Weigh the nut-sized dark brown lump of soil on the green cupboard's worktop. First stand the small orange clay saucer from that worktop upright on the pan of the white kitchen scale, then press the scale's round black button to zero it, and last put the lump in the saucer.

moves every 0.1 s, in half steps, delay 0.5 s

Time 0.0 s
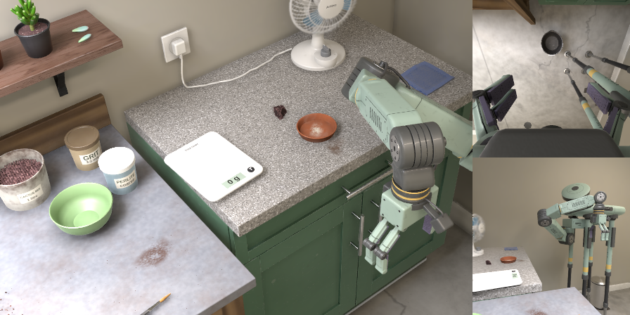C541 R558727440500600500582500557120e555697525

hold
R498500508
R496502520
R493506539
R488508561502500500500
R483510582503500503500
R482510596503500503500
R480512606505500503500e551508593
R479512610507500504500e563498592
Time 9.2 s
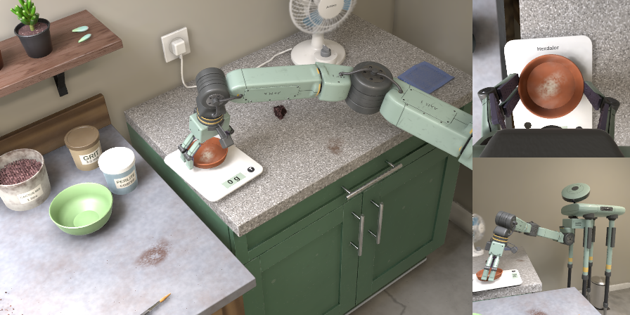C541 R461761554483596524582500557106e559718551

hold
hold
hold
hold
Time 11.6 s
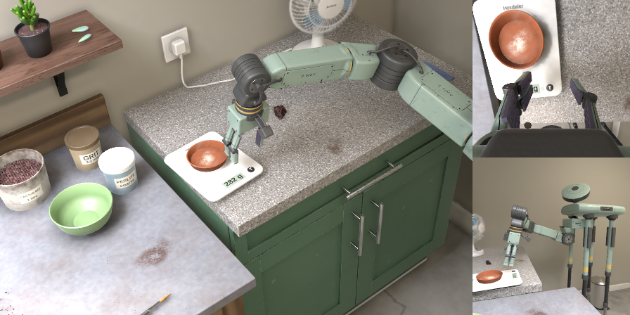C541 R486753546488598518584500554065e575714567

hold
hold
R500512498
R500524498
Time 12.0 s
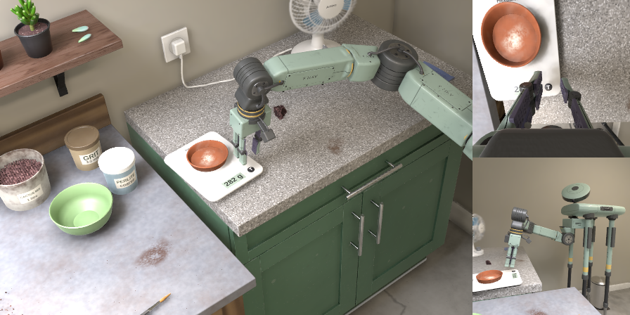C541 R487755546489598517584500554028e576715568

R502530498
R502530498
R500526498
R500518500
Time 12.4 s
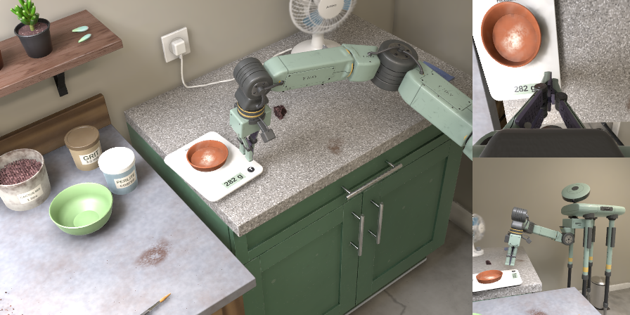C541 R487755546489598517584500554000e576715568

hold
R500508500
hold
hold
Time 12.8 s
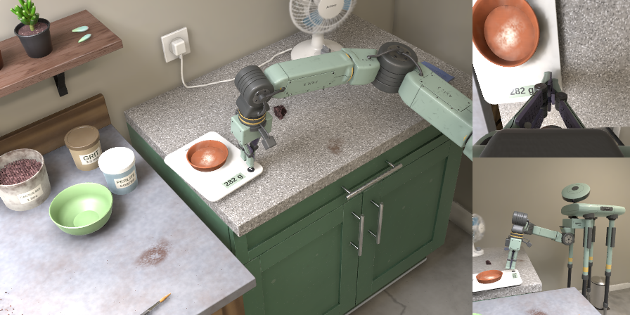C541 R487761546489598517584500554000e576717569

R500498500
R500484502
R501462504
R504444511500500500540
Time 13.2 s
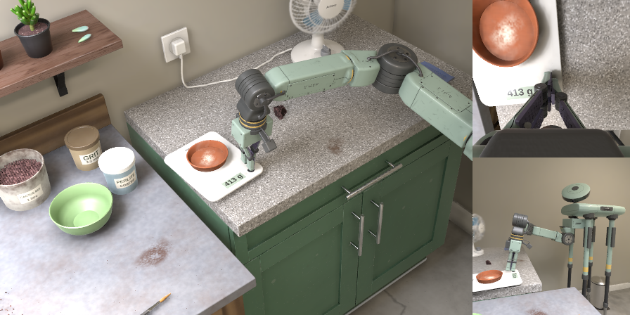C541 R487762545489598517584501554000e576718569

R516450537500500500540
R528464568502502500540
R535484588502502500540
R537496590500500500540
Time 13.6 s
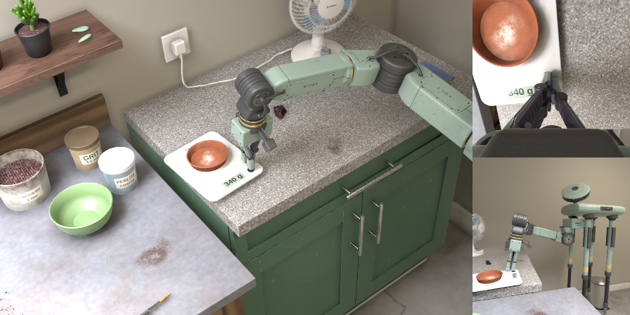C541 R487761546489598516584500554000e576717569

R537500592500500500539
R537500592
R537500592502502500500
R537500592
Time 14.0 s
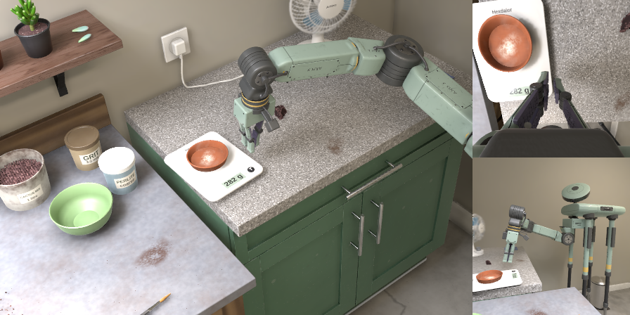C541 R491751553489598517584500553013e581713571

R539500593
R537502588
R530510575502500500500e531514515
R523516561e522518513
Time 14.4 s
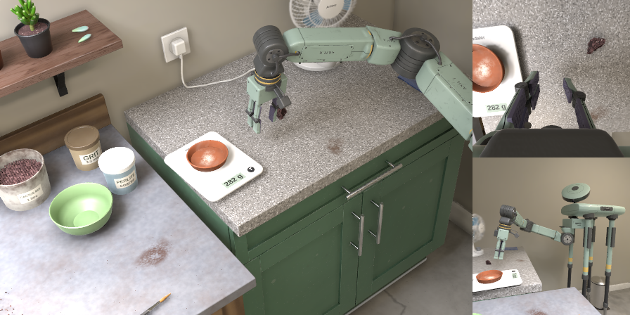C541 R499750573489598517585500553049e592713578

R514520536
R506520518
hold
R500504500
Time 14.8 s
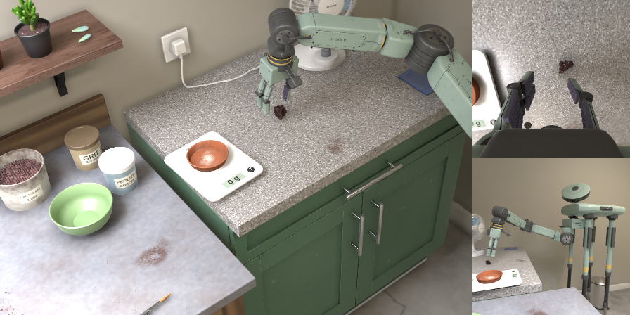C541 R508751595489598518585500553061e603715583

hold
hold
R500508502498502500488
R500518502497502497500
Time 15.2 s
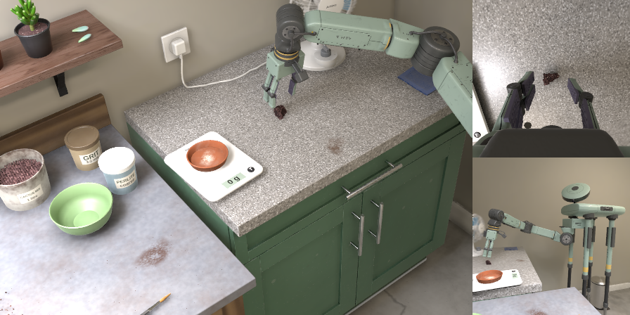C541 R510754602488598518585500553061e605718584

R500530500493500494500
R500534500491500494500
R500534500493502496500
R500528500
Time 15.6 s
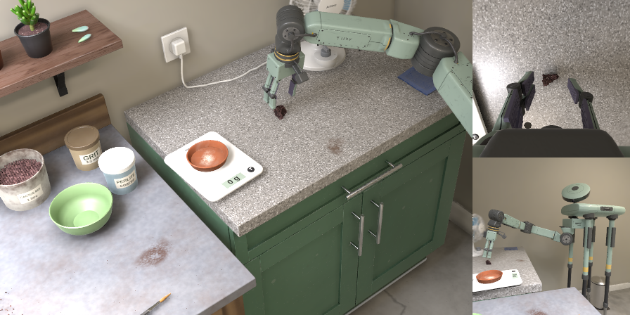C541 R510755602488598519585500553061e605718584

R500522500498500500500
R500516500
R500510500
hold
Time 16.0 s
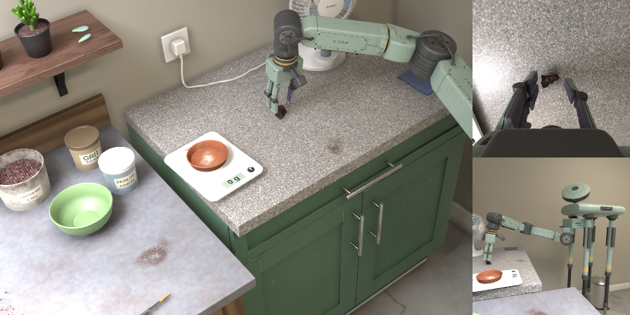C541 R510761602492599513585500552049e603722584

hold
R500500500500500500484
hold
hold
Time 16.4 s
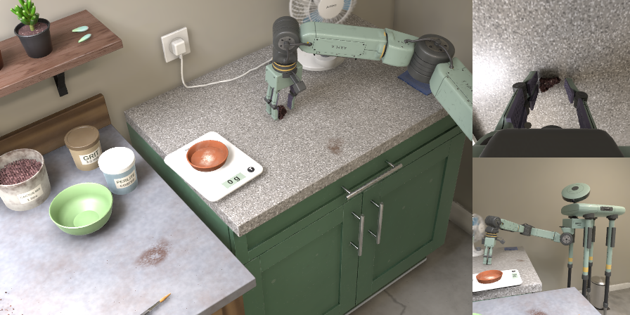C541 R510765602492599512586500552049e603723585

hold
hold
hold
hold
hold
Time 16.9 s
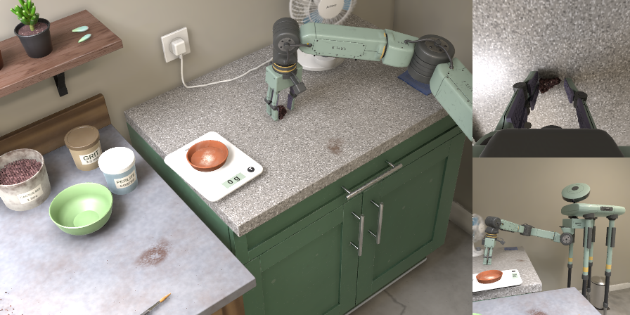C541 R510766602492599512586500552045e603724585

R500494500
R500488500
R500486500
R500488500
R500492500
hold
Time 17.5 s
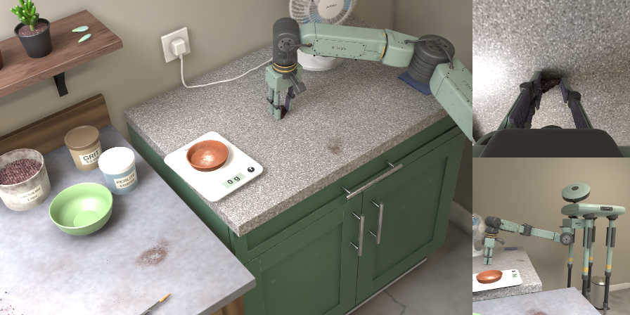C541 R510766602492599512586500552033e603724585

hold
hold
R500506500500500500506
R500512500
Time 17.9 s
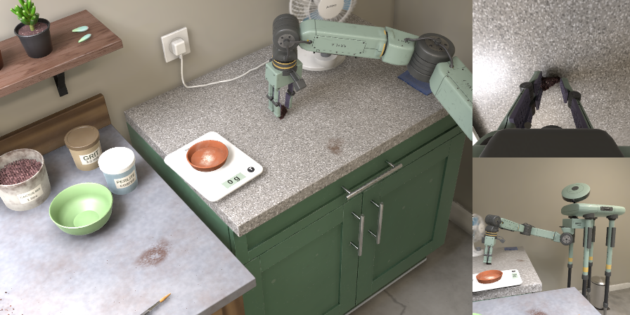C541 R510763602492599512586500552033e603722584

R500514500
R500512500
R500508500
hold
hold
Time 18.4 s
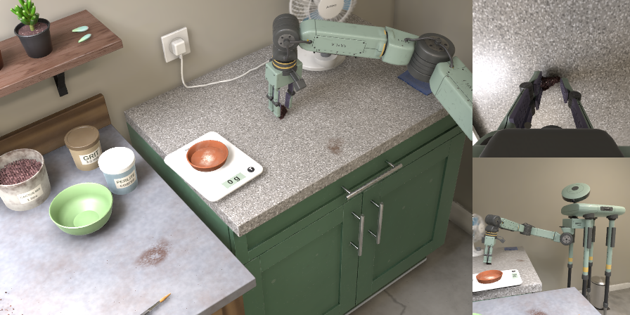C541 R510764602492599512586500552038e603723585

R500500500500500500493
hold
hold
hold
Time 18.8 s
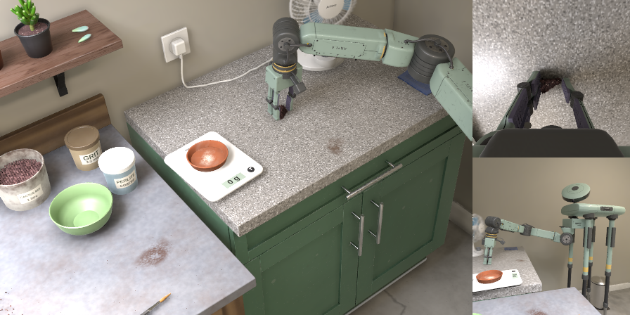C541 R510766602492599512586500552039e603723585

hold
hold
R500490500
R500478500
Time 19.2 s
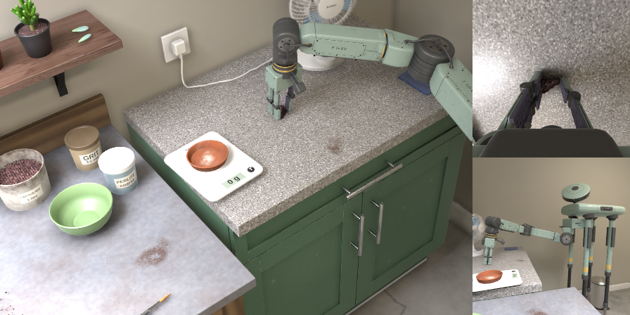C541 R510766602492599512586500552032e603723585

R498460498
R495444495
R482434481500498500500
R465436463
R445454444500496500500
R434480436500496500500
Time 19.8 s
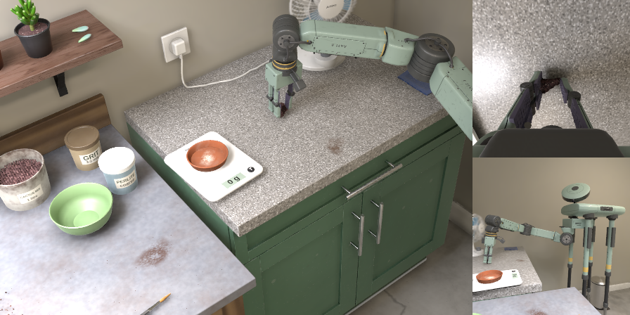C541 R510763602493599512586500552032e603722585

R428494428500496500500
R428500428500496500500
R430502429502496500500
R430502429502496500500
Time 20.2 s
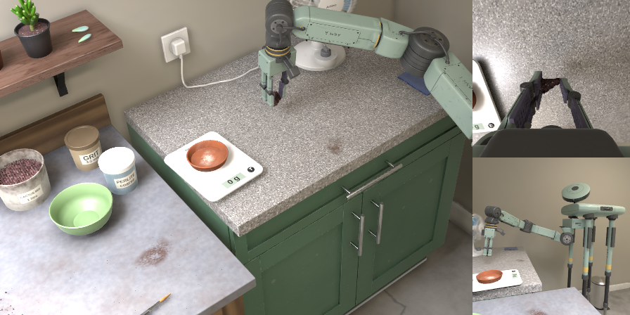C541 R505749596492599512585500553032e597715581

R430502431500496500500
R430502431500494500500
R430504431
R433506432500496502500
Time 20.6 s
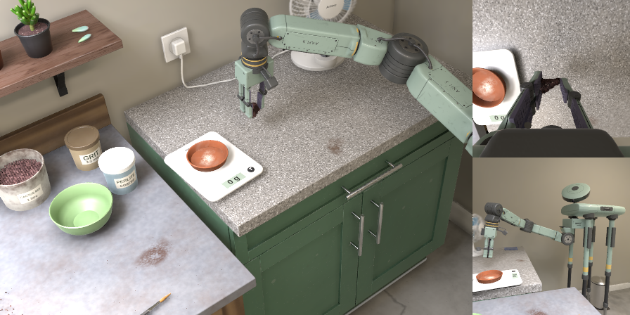C541 R490748581492599511583500555032e583713572

R442512440
R453518454502498502500
R470522471
R485520486
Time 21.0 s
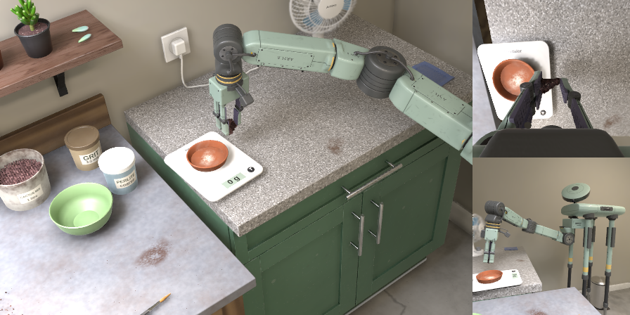C541 R474749566493599511581499558032e568713559

R495512497
hold
hold
hold
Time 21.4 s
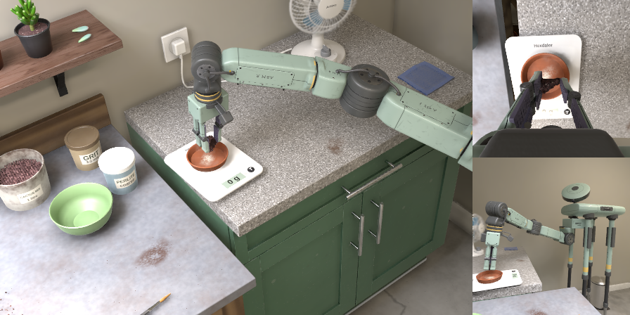C541 R462752554492599511580500559032e555715543

R500500500
hold
R500508502
R500516502
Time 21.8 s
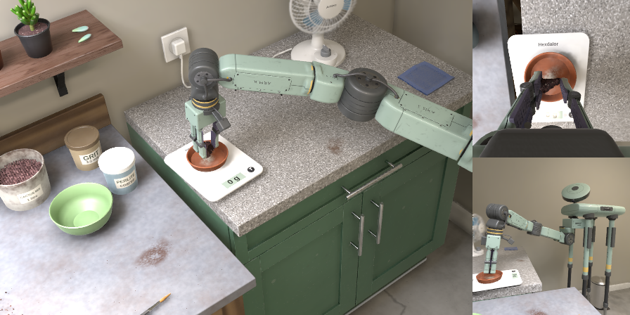C541 R462754554491599511580500560032e554716543

R502522502
R502522502
R500520502
R500514500
R500508500
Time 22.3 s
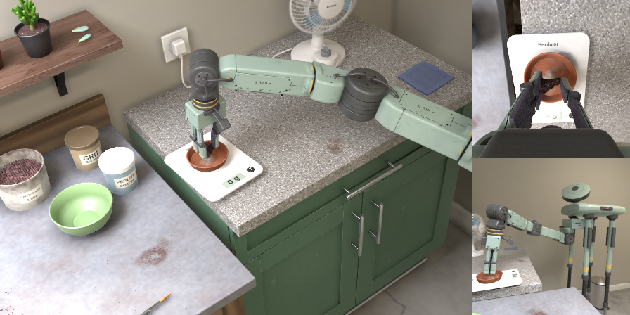C541 R462755554491599511580500559032e555716543

hold
hold
hold
R500500500500500500514
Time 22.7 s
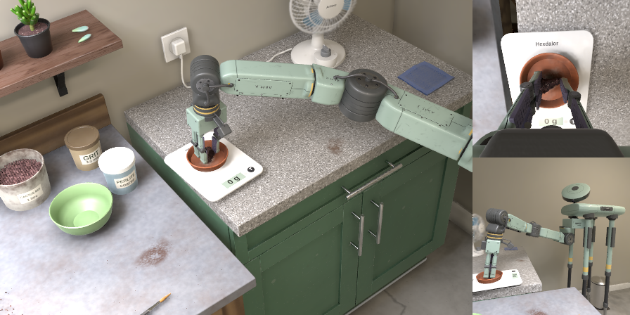C541 R462759554491599511580500560032e555718545

hold
hold
hold
hold
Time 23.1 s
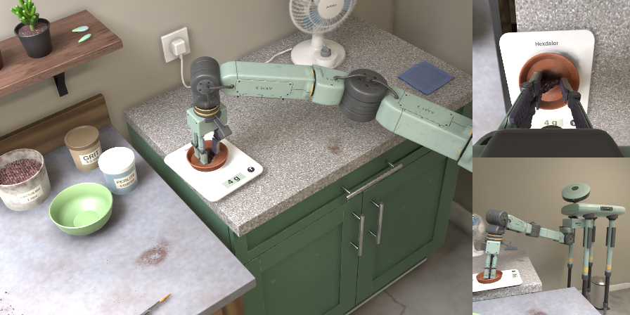C541 R462760554491599511580500560032e555719546

hold
R500494498
R502482498
R505462497
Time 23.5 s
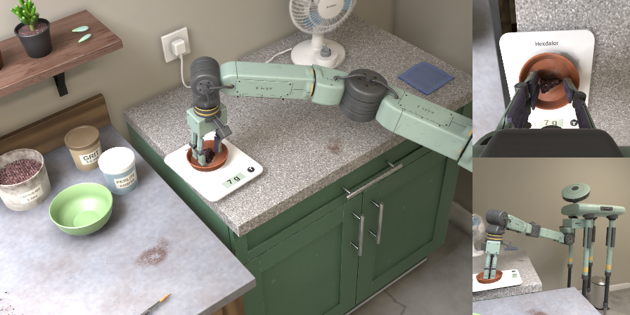C541 R462760554491599511580500560046e555719546

R509442498
R522424493500498500540
R540414488500498500540
R553420485500500500540
R560438481500502498540
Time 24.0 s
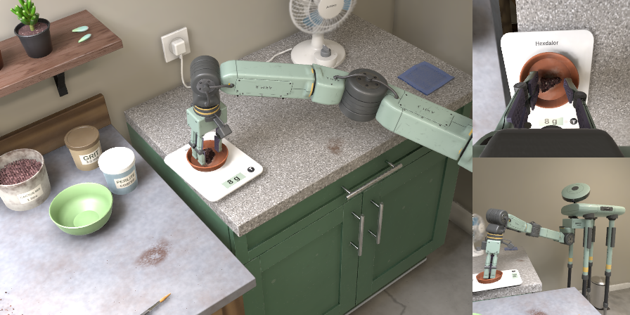C541 R462758554491599511580500560046e555718545

R553460483498500498540e535484537
R538476488498500500540
R522488495498500498540
R509494498498500498535
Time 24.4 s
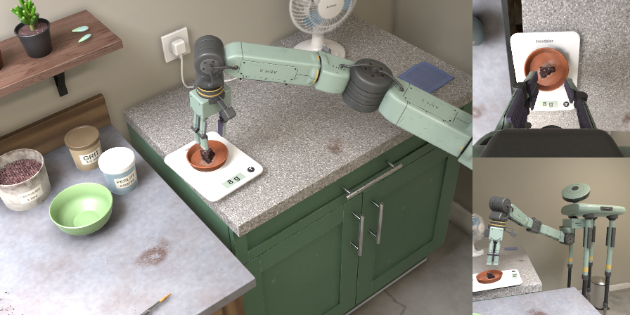C541 R467743552491599512580500560051e558710546

hold
R500502500500500500500
hold
hold
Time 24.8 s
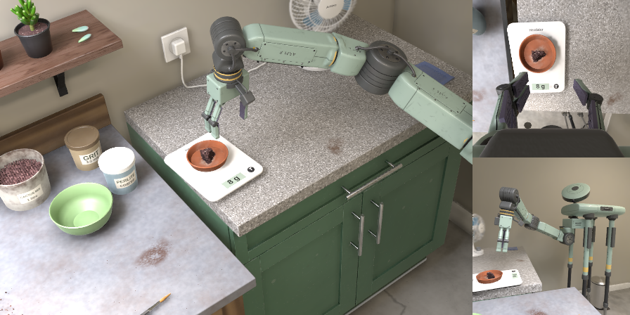C541 R477733549491599512580500560085e566705554

hold
hold
hold
hold
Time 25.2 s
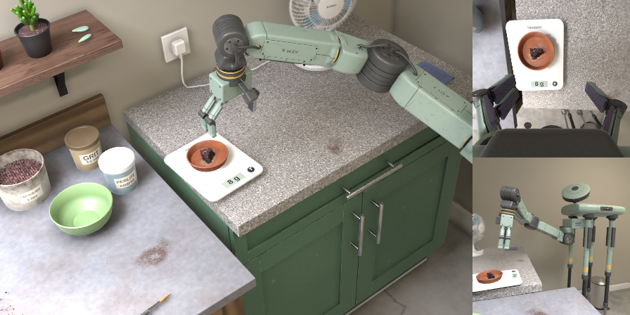C541 R478732549492599511580500560119e567705554

hold
hold
hold
hold
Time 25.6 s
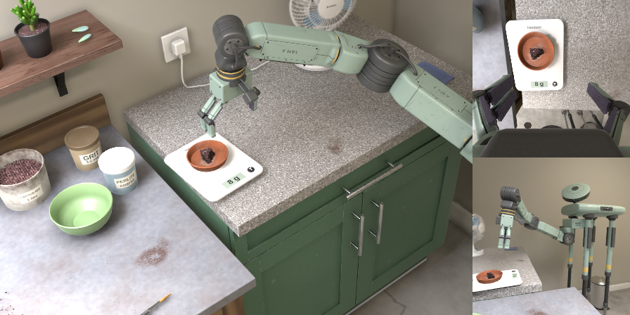C541 R478732549491599511580500560120e567705554

hold
hold
hold
hold
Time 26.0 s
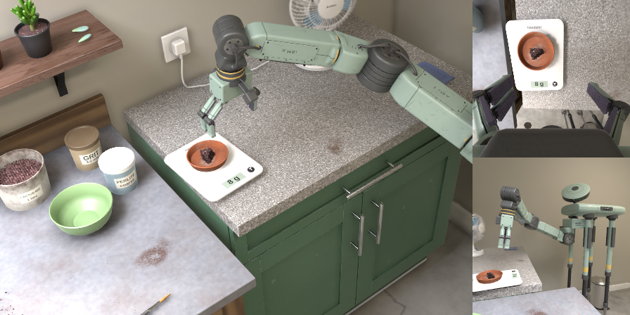C541 R478732549492599511580500560120e567705554

done
